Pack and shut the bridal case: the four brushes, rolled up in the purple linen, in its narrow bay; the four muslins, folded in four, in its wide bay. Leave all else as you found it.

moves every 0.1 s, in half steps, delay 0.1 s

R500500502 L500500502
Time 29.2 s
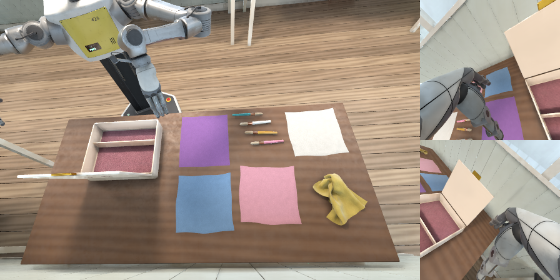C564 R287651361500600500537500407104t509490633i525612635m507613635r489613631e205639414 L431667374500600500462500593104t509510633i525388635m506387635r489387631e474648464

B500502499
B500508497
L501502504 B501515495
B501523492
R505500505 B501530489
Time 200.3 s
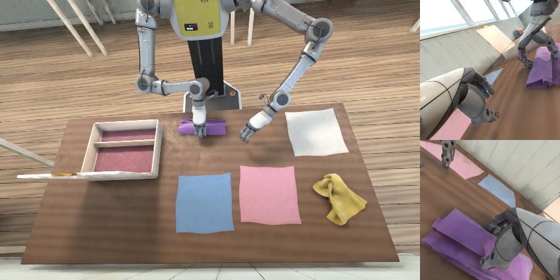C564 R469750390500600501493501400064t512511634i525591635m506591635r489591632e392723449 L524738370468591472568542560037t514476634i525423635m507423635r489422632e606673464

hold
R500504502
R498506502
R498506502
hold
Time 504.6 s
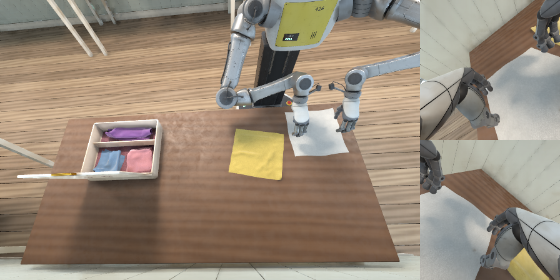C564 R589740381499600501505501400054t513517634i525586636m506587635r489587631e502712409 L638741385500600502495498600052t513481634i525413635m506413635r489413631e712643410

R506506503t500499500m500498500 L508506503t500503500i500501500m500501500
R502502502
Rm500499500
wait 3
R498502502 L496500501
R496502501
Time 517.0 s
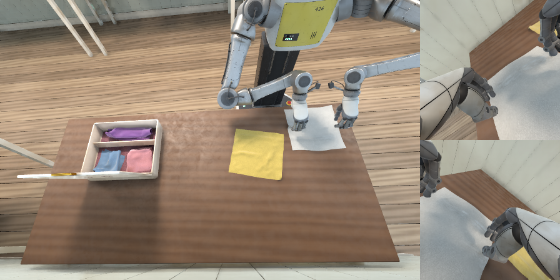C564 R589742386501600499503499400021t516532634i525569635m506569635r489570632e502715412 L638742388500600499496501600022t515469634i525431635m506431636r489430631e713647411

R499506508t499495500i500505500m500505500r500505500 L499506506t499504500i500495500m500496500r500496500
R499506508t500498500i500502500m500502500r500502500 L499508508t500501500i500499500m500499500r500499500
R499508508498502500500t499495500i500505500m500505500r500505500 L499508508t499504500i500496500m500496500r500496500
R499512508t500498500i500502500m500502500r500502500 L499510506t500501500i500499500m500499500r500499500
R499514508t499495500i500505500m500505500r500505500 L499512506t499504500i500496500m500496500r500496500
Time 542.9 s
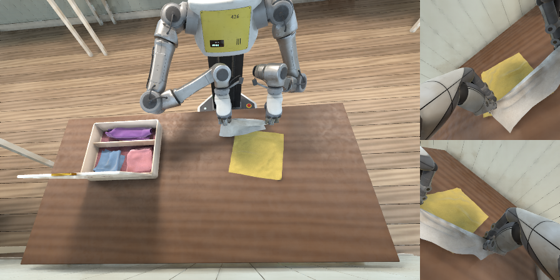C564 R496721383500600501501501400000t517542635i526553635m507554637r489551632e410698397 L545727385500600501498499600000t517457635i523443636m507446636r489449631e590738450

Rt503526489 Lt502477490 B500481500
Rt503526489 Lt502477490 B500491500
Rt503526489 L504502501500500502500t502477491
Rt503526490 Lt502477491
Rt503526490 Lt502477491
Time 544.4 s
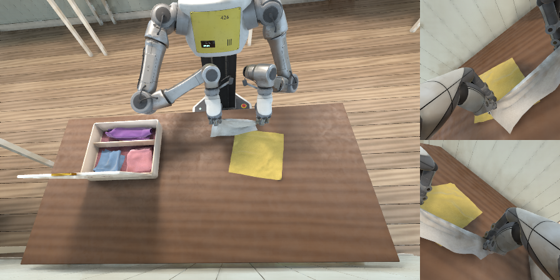C564 R489721383500600501502501400000t517542635i526553635m507554637r489551632e405698397 L539727385499600501498499600000t517457635i523443636m507446636r489449631e585738450

R498496488t503526490e488470488 L497490492t502477490e523480477
R495492479t503526490e482454483 L496484483t502477491e532468462
R492486469t503526490e476438481 L494476473t502477491e533460448
R488484458t503526489e472442484 L491468462t502477491e529452437
R482480453t503526489e471458494 L488466458t502477491e519452436
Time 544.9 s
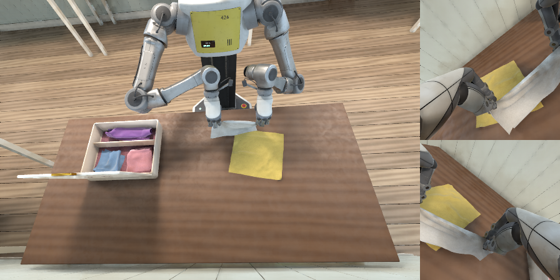C564 R488719377499600501502501400000t517542635i526553635m507554637r489551632e401685393 L538722379500600501498499600000t517457635i523443636m507446636r489449631e592729438

R474478452t503526489e467470502 L480468455498500500500t502477490e505456438
R470478453t503526490e465474507 L474470454t502477490e492462440
R466480455t503526490e462476509 L468472453t502477490e479470447
R466482457498498500500t503526490e464478509 L466476455t502477491e479468449
R464482457t503526489e466478509 L466480455t502477491e495454447
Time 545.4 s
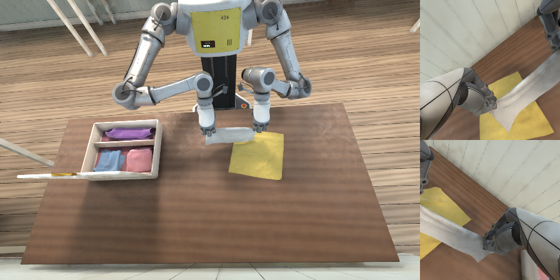C564 R482713364500600501502501400000t517542635i526553635m507554637r489551632e394679394 L532714367500600501498499600000t517457635i523443636m507446636r489449631e590721425

R464482457t503526489e468478510 L464482455t502477491e509440447
R464484455t503526489 L464482455t502477491e511432447
R464488455t503526490 L462486454t502477490e509432451
R462492456t503526490 L462490454t502477490e502436454
R459496458t503526490 L462492454t502477490e485454462
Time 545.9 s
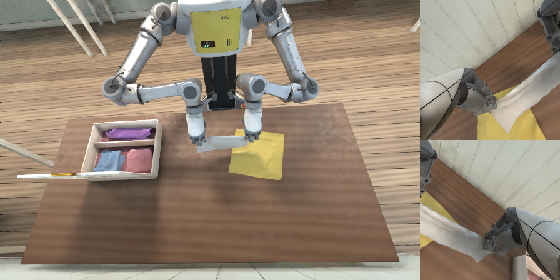C564 R471709350500600501503501400000t517542635i526553635m507554637r489551632e383672397 L521709353501600501498499600000t517457635i523443636m507446636r489449631e590701407

R460498456t503526489e478504515 L460496454t502478491
R460498456t503526489e482506514 L460500456t502478491
R460502456t503526489e484504512 L458502456t502478491
R460500456t503526490e484496510 L458500456t502478491
R461500458t503526490e485490508 L458500456t502478491
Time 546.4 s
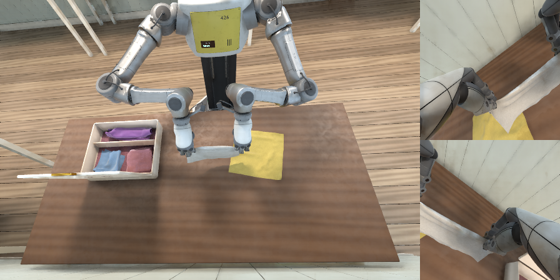C564 R459708338500600501503501400000t517542635i526553635m507554636r489551632e378672401 L509708340500600501498499600000t517457635i523443636m507446636r489449631e580695399

R461500458t503526490 L460502454t502478491
R462500456t503526489 L460502454t502478491
R462502454t503526489 L460504454t502478491
R462508454t503526489 L460508454t502478491
R466512455t503526490 L464514455t502478491
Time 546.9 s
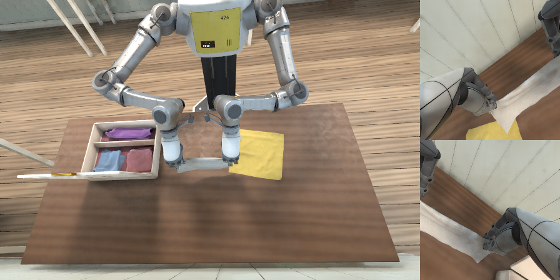C564 R450708326500600501503501400000t517542635i526553635m507554636r489551632e376670402 L499708328500600501498499600000t517456635i523443636m507446636r489449631e570691394

R472518456t503526490 L470520453t502478491
R478522459t503526490 L476522456t502478491
R484522468t503526489 L483522465t502478491
R489518476t503526489 L487520474t502478491e474506500
R494512485t503526489 L492514485t502478491
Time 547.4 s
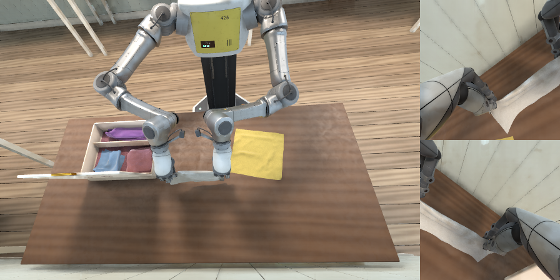C564 R442714313500600501503501400000t517542635i526553635m507554637r489551632e378672401 L491713315500600501498499600000t517456635i523443636m507446636r489449631e558689391

R497506494t503526490 L497508492t502478491
R500502498t503526490 L500504498t502478491
Rt503526490 Lt502478491
Rt503526489 Lt502478491
Rt503526489 Lt502478491
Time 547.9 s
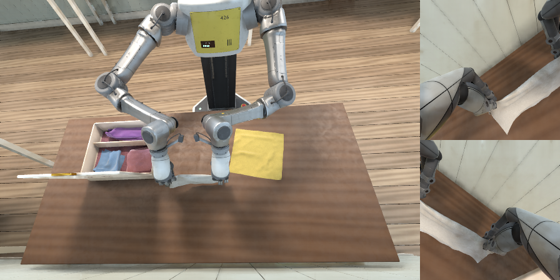C564 R441715311500600501502501400000t517542635i526553635m507554636r489551632e378672401 L490715313500600501498499600000t517456635i523443636m507446636r489449631e557689392

Rt503526489 Lt502478491
Rt503526490 Lt502478491
R501500504t503526490 L502500502t502478491
Rt503526490 Lt502478491
R502500502t503526489 Lt502478491
Rt503526489 L502500502t502478491
Rt503526489 Lt502478491
Rt503526490 Lt502478491
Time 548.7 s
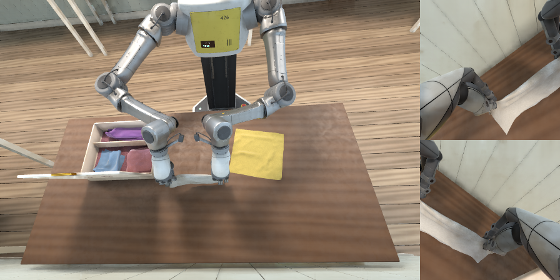C564 R441715312500600501502501400000t517542635i526553635m507554636r489551632e378672401 L490715313500600500498500600000t517456635i523443636m507446636r489449631e557689392

Rt503526490 Lt502478491
Rt503526490 Lt502478491
Rt503526489 Lt502478491
Rt503526489 Lt502478491
Rt503526489 Lt502478491
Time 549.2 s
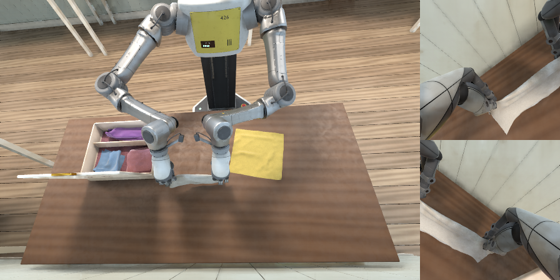C564 R441715312500600501502501400000t517542635i526553635m507554636r489551632e378672401 L490715313500600500498500600000t517456635i523443636m507446636r489449631e557689392

Rt503526490 Lt502478491
Rt503526490 Lt502478491
Rt503526490 Lt502478491
Rt503526489 Lt502478491e513478492
Rt503526489 Lt502478491e531448482
Rt503526489 Lt502478491e535430479
Rt503526490 Lt502478491e533426482
Rt503526490 Lt502478491e525422483
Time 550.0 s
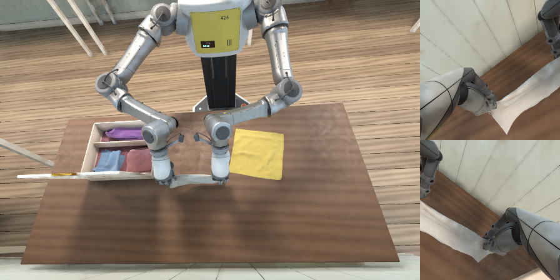C564 R441715312500600501502501400000t517542635i526553635m507554636r489551632e378672401 L490715313500600500498500600000t517456635i523443636m507446636r489449631e564676388

Rt503526490 L502500502t502478491e516418484
Rt503526489 Lt502478491e514422490
Rt503526489 Lt502478491
Rt503526489 Lt502478491
Rt503526490 Lt502478491
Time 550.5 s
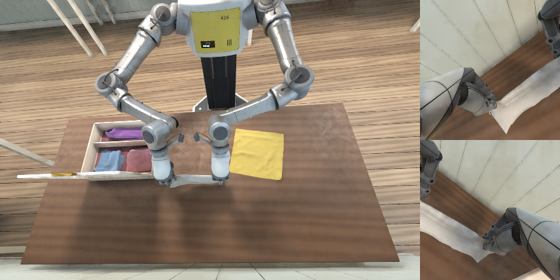C564 R441715312500600501502501400000t517542635i526553635m507554636r489551632e378672401 L490715313500600500498500600000t517456634i523443636m507446636r489449631e566662385

Rt503526490 Lt502478491
Rt503526490 L502500502t502478491
Rt503526489 Lt502478491
Rt503526489 Lt502478491
Rt503526489 Lt502478491
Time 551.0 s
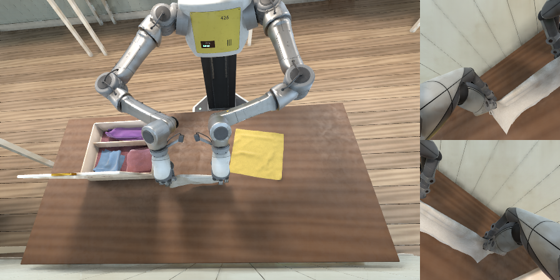C564 R441715312500600501502501400000t517542635i526553635m507554636r489551632e378672401 L490715313500600500498500600000t517456634i523443636m507446636r489449631e567662385

R501502504t503526490 L501502504t502478491
R501504508t503526490 L501504508t502478491e502496500
R500508516t503526490 L500506516t502478491
R501510522t503526489 L501510522t502478491
R500514528t503526489 L500516528t502478491
R500516532498502498500t503526489 L499518534t502478491
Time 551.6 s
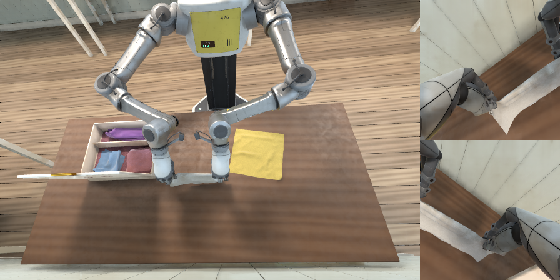C564 R441717315500600500502500400000t517542635i526553635m507554637r489551632e376674403 L490717316500600500498500600000t517456634i523443636m507446636r489449631e569663386

R499518536t503526490 L501518536t502478491
R501518538500500500500t503526490e484508516 L501516536t502478491
R501518536t503526490e484502514 L501518536498500500500t502478491
R501518536500500500500t503526489 L501518536t502478491
R499518536498500500500t503526489 L499518536t502478491
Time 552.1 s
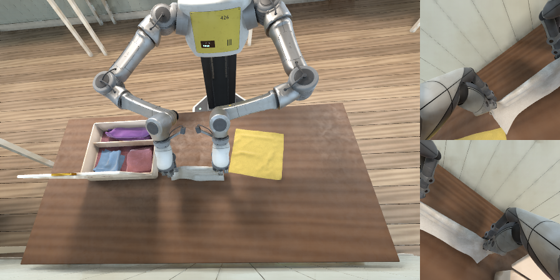C564 R441721324500600499502499400000t517542635i526553635m507554637r489551632e371677408 L490722326500600499498501600000t517456634i523443636m507446636r489449631e573667387

R499520536t503526489 L499520538498500500500t502478491
R501522536498500500500t503526490 L499522536t502478491e506510503
R501524536498500500500t503526490 L499522534498500500500t502478491
R499522534498500502500t503526490 L499522534498500500500t502478491
R500524532496500501500t503526489 L501526535498500500500t502478491
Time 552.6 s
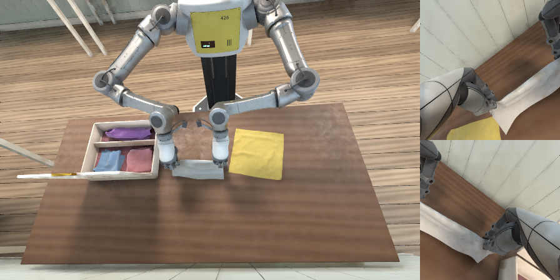C564 R441727334500600497502497400000t517542635i526553635m507554636r489551632e367681413 L490727335500600497498503600000t517456634i523443636m507446636r489449631e575671389

R502526533t503526489 L502526533496500499500t502478491
R502526533496500499500t503526489 L502524533496500499500t502478491
R500526532t503526490 L499526534t502478491
R500524532496500499500t503526490 L500526532496500499500t502478491
R502526533496500499500t503526490 L500526532t502478491
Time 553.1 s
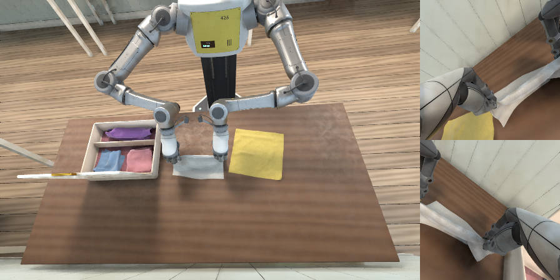C564 R440734342500600493501493400000t517542635i526553635m507554636r489551632e364687419 L490733343500600494498506600000t517456634i523443636m507446636r489449631e576677391

R501526535496498499500t503526489 L500526532496500499500t502478491e503518506
R500526532496500499500t503526489 L500526532496500499500t502478491e501516506
R500526532496500499500t503526489 L500528532496500499500t502478491e501522508
R500528532496500501500t503526490 L499528534496500499500t502478491e501524508
R500526532494500501500t503526490 L500526532494500501500t502478491e501524508
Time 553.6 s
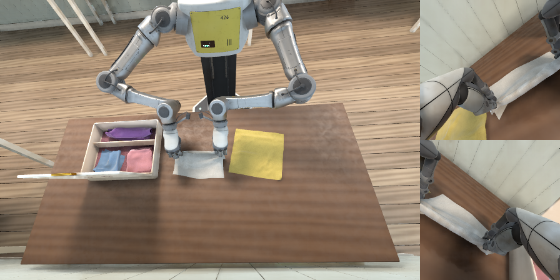C564 R440741351501599489502489401000t517542635i526553635m507554636r489551632e362692426 L490741352501599490498510599000t517456634i523443636m507446636r489449631e577683393

R501524535t503526490 L502524533t502478491
R501526535496500499500t503526489 L501524535496500499500t502478491
R501524535496500499500t503526489e493514523 L499522534496500499500t502478491
R500522532496500499500t503526489e493512521 L499522534496500499500t502478491i498517493
R500518528496500499500t503526490e495512520 L500518528t502478491
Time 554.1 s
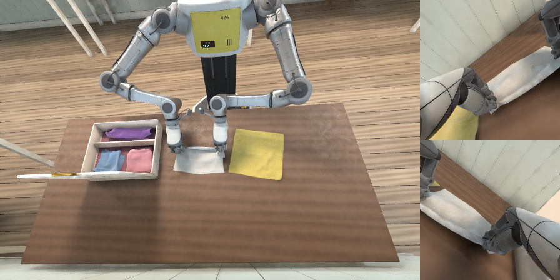C564 R440747359501599485502485401000t517542635i526553635m507554636r489551632e360697433 L489747360500599485498515599000t517456634i523443637m507446636r489449631e577689395

R501514524t503526490 L501516522498500500500t502478491
R500510516t503526490 L500510516t502478491
R501506510t503526489 L501508510t502478491
Rt503526489 Lt502478491
R500502502498500500500t503526489 L502502502498500500500t502478491
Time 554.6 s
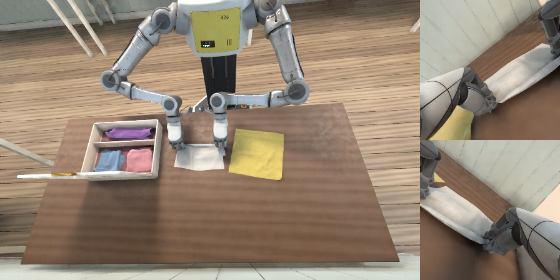C564 R440750364501599483502483401000t517542635i526553635m507554636r489551632e359699435 L489750365501599484498516599000t517456634i522442637m507446636r489449631e576692396

Rt503526490 Lt502478491
Rt503526490 Lt502478491
Rt503526490 Lt502478491
R502500502t503526490 Lt502479491
R501500504t502519493i496492497m499495497r500503500 L501500504t501485494i501513495m499504497r500497500
R501500506t501511497i497497499m500498498 L501500508t501493498i501507498m500500499r500496500
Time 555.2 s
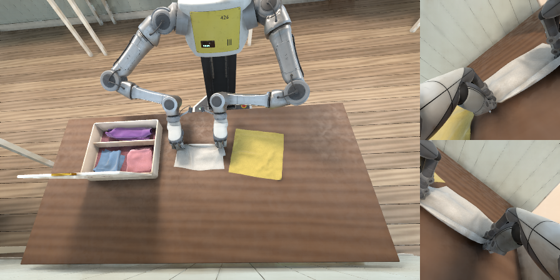C564 R440750364501598483502483402000t517542635i526553635m506554636r489552632e359699436 L489750365501599483498517598000t517456634i523443637m506446636r489448631e576692397

R501502508t500502499i499505500m500504499r500507500 L501500510t499503500i503495500m500494500r500492500
R501502508t501504499i500502500m500501499r500503500 L499502510t500501500i500500499m500497500r500495500
R501500508t500501499i500505499m500504499r500505500 L499502508t499504500i501493500m500494500r500494500
R499498508t501504498m500501499r500501500 L501500506t500501500i501496499m500499500r500499500
R499490506t500500499i500510499m500504500r500504500 L501490504t499504500i501492498m500497500r500496500
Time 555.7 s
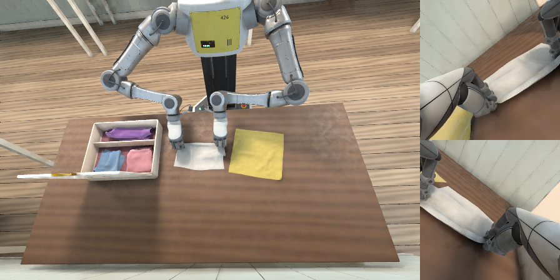C564 R440750366501598483502483402000t517543635i525558635m506558635r489559631e359699437 L489749367501599483498517598003t517459634i525440636m506440635r489440631e576693397

R502478502t500500499i500506498m500501500r500501500 L502478502t500501500i500499499m500499500r500499500e501484492
R502468502t499495500i500504500m500504501r500504500 L502470502t499504500i500497500m500496500r500496500e501478490
R502466502i500500501m500503500 L500464502t500502500m500498500
R502468502t499493500i500502501m500506500r500506500 L500468502t499505500i500496500m500495500r500494500
R502474502t499492500i500505500m500508500r500508500 L500474502t499507500i500493500m500493500r500492500
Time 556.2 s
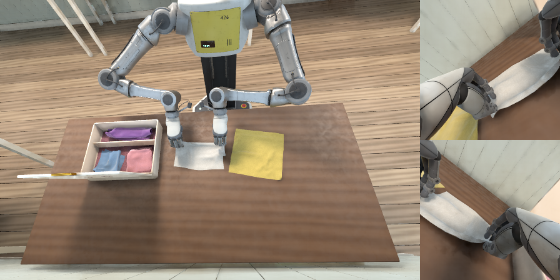C564 R440742366501598482502482402010t517538634i525564635m506563635r489563631e358696435 L489742367500599483498517598011t516463634i525436635m506436635r489435631e577688395

R502486502t498490500i500508500m500510500r500510500 L502486500t499508500i500492500m500491500r500491500
R500496500m500507500 Lt499506500r500494500
L500500502
hold
hold
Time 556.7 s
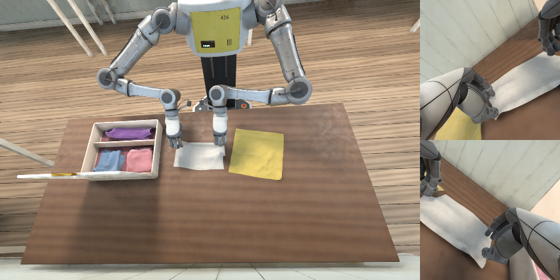C564 R440740366501598483502483402028t515528634i525572635m506573635r489573631e357695435 L489740367501599483498517598028t515471634i525428635m506427635r489427631e577688395

hold
R502502500 L502502498
R501502494 L501502494
R500502488500502500500 L500502488500502500500
R501502482 L501502482
R501504478500502502500 L502504474500502500500e505488497
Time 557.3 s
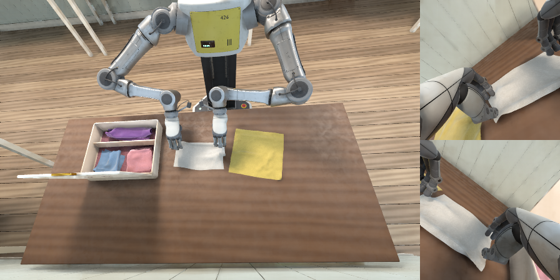C564 R440740363501598483501483402028t515528634i525572635m506573635r489573631e358695433 L489740364501599483499517599028t515471634i525428635m506427635r489427631e577687394

R499504476500504502500 L500504470e503486494
R500504474e508496483 L500504470500504502500e503490496
R500506474500502500500 L500506470e504492499
R499506476500502500500 L500506470498502500500
R499508476 L500508470498502500500
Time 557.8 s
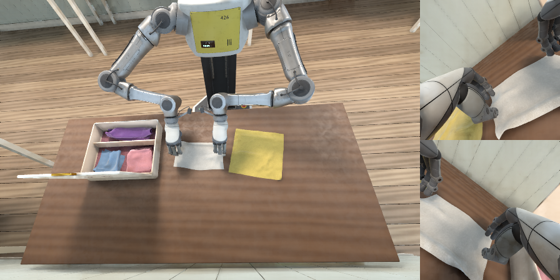C564 R440741355500599483498483401028t515528634i525572635m506573635r489573631e361695429 L489741355500599483501517599028t515471634i525428635m506427635r489427631e577684393

R501514478500502500500 L500512472500504502500
R501518480 L502516474
R500522486498502500500 L501522480
R501524490 L500526486
R501524494 L501526492
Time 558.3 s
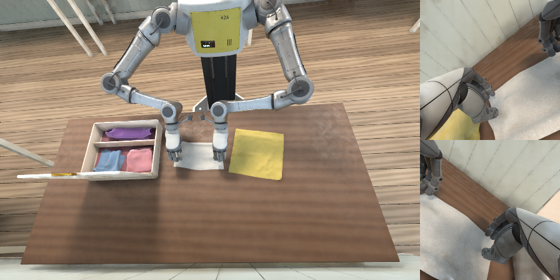C564 R440747350499599483497483402028t515528634i525572635m506573635r489573631e363698428 L488746348499599483503517599028t515471634i525428635m506427635r489427631e577686394

R500522498 L503524496498500500500e496506501
R500516500 L500518498
R500510500 L500510498
R500504500
hold
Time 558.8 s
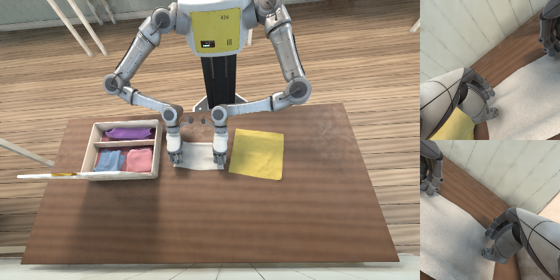C564 R440750349500598483497483402028t515528634i525572635m506573635r489573631e364699429 L489750347500598483503517598028t515471634i525428635m506427635r489427631e576687394

hold
hold
hold
hold
Lt500501500
Rt500501501
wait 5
R502502502t500500499 L500502502
R501502504t500499499 L499504504t500501500
R501500506 L501502508
R501500510 L502502512
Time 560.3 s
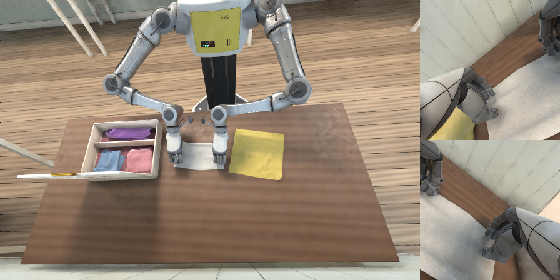C564 R440750350499599483497483402027t515529634i525572635m506573635r489573631e364700429 L489750347500598483503517598027t515471634i525428635m506427635r489427631e576687394

R500502514 L502502514
R502502516 L500502514
R502502516 L500504516
R502502516 L501504518t500502501
R502502516 L502504516
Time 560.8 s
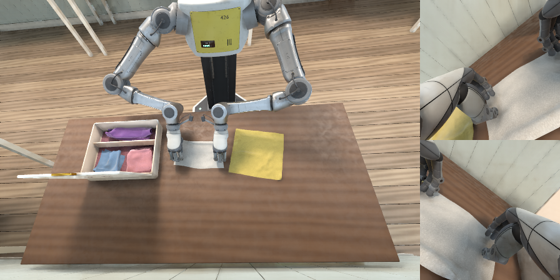C564 R440750353500598483497483402028t515529634i525572635m506573635r489573631e363700431 L489750351499598482503518598027t515470634i525428635m506427635r489427631e577689395

R502504516t500499501 L502504516
R502504516 L502506516t499504501
R500504516 L502506516
R500504512 L502506512t499505501
R501504508t499496501 L501506508t499506501
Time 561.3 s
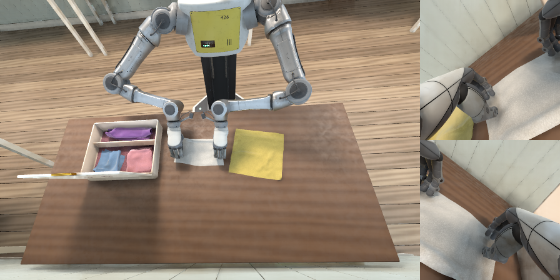C564 R440750357499598483497483402025t515531634i525572635m506573635r489573631e362701433 L489750355499598482503518598025t515469634i525428635m506427635r489427631e577690396

L501504506
Rt499495501 Lt499507501
R502504502t499494501
Rt499493501 Lt499507500
Rt499493501
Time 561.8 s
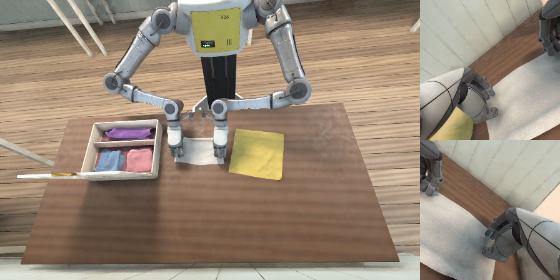C564 R440750358499598483497483402025t515531634i525572635m506573635r489573631e362701433 L489750356499598483503517598027t515470634i525428635m506427635r489427631e577690396

Rt499492501i500501500r500501500 Lt499507500i500499500
R502502502 Lt499506501
R502500502502500500500t498491501i500502500m500502500r500502500 L500500502502500500500t499507501i500498500m500498500r500498500
R500498502t499491500 L500496502
R500494500502500500500t499492500i500503500m500503500r500503500 L502494500502500500500t499508500i500496500m500496500r500496500
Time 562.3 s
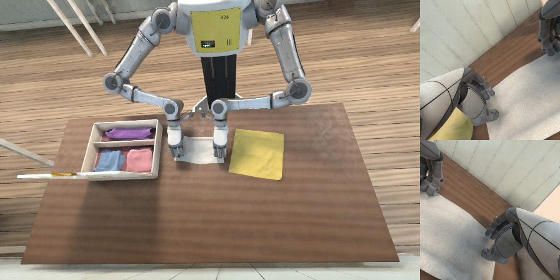C564 R440750358499599484497484401034t514524635i525574636m506574635r489575631e362701433 L489750356499599484503516599035t514477634i525426635m506426635r489425631e577690396

R502490500504500501500t499494500i500503500m500503500 L502490500504500501500t499505500
R502488500504500501500t500499500i500503500m500503500r500503500 L500488500504500501500t500501500i500496500m500496500r500496500
R502492502504500501500t500502500i500503500m500504500r500503500 L500490500504500501500t500498500i500496500m500496500r500496500
R500494502504500501500t500502500i500504500m500504500r500504500 L502494502504500499500t500499500i500496500m500496500r500496500
R500494502t500500499i500504500m500504500r500504500 L502496502504500499500t500501500i500496500m500496500r500496500
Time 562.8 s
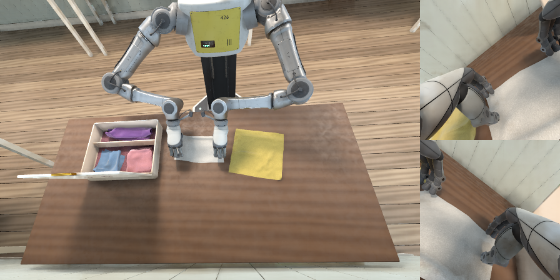C564 R440747358499599488497488401043t514521635i525579636m507579635r489580632e362699431 L489747356500599488503512599044t514480634i525420635m506420635r489419631e578688395

R502494502504500501500 Lt500501500
Rt499497500i500504500m500504500r500504500 L500498500502500500500t499504500i500496500m500496500r500496500
R502498502504500501500t500498500i500502500m500502500r500502500 L500498500504500501500t500502500i500498500m500498500r500498500
Rt499495500i500505500m500505500r500505500 L500498502504500501500t499505500i500495500m500495500r500495500
R500500502502500498500t500498500i500502500m500502500r500502500 Lt500501500i500498500m500498500r500498500
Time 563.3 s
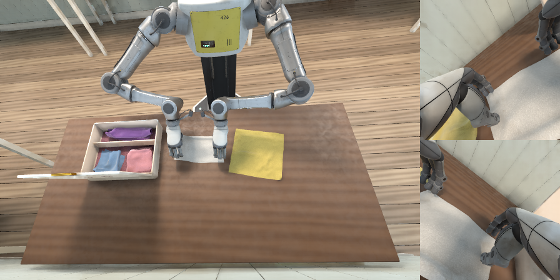C564 R440746358499600491497491400050t513518634i525584636m507584635r488584632e362698430 L489747356500600491503509600052t513483634i525416635m507416635r489415631e578687395

R500500502504500499500t499495500i500505500m500505500r500505500 L500500502502500500500t499504500i499496500m500496500r500496500
Rt500498500i500502500m500501500r500502500 L500500502504500501500t500501500i499499500m500499500r500499500
R502500502502502500500t499496500i500505500m500504500r500505500 L500502502504500499500t499505500i500495500m500496500r500496500
R502500502502502500500t500498500i500502500m500502500r500502500 Lt500502500i500498500m500498500r500498500
R500500502504500501500t499495500i500504500m500505500r500504500 L502500502502500500500t499505500i500495500m500495500r500495500
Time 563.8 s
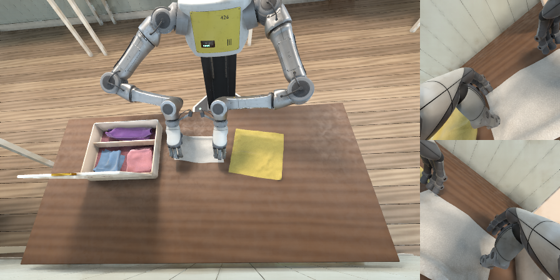C564 R440746359500600494496494400060t512513634i525589636m507589635r488590632e362697429 L489746356500600494503506600061t512488634i525410635m507411635r488410631e578686394

R500502502t500498500i500501500m500502500r500501500 L502502502504500501500t500502500i500498500m500498500r500498500
R502502502502500500500t499495500i500505500m500505500r500505500 L500502500504500501500t499505499i500495500m500495500r500495500
R501502504504500501500t500498500i500502500m500502500r500502500 L500502500t500503499i500498500m500497500r500497500
R499502504t499495500i500505500m500505500r500505500 L500502502502500500500t499505500i500495500m500494500r500494500
R500504502502500500500t500498500i500502500m500502500r500502500 L502504502504500501500t500502500i500498500m500498500r500498500
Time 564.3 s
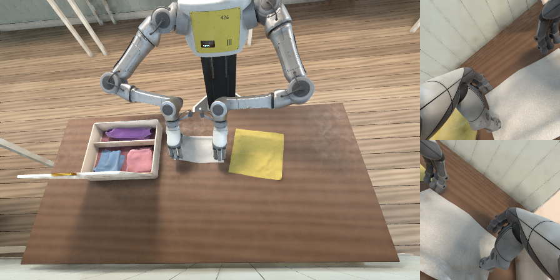C564 R440747359499600497496497400071t512508634i525594636m507594635r488595632e362696428 L488747356500600497503503600073t511494634i525405635m507404635r488404631e577686394

R502504502502500500500t499495500i500505500m500505500r500505500 L500504502t499505500i500495500m500495500r500495500
R502506502504500499500t500498500i500502500m500502500r500503500 L500506502502500500500t500502500i500498500m500499500r500499500
R502508502t499495500i500505500m500505500r500505500 L500506502t499505500i500495500m500495500r500496500
R500510502t500497500i500503500m500503500r500503500 L502510502502500500500t500502500i500498500m500498500r500498500e498496498
R499514504t499494500i500506500m500506500r500505500 L502514502t499505500i500495500m500495500r500495500
